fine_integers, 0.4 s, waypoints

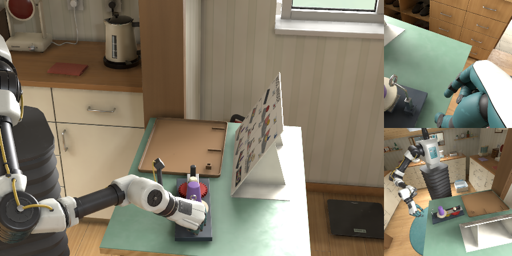R 439 -415 119, 22 40 -89, 89 -46 1, 15, tips 15 26 125, 15 68 126, 6 44 74, -10 41 66, -21 39 59. Base. Camera -58 -1540 1130, 35 79 -50, 91 -40 0
43906,-41506,11905,-24251,-14833,-5917,1492,1485,2605,12482,1482,6830,12586,609,4364,7442,-1015,4055,6634,-2123,3900,5936,0,0,0

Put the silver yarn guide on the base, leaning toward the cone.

done
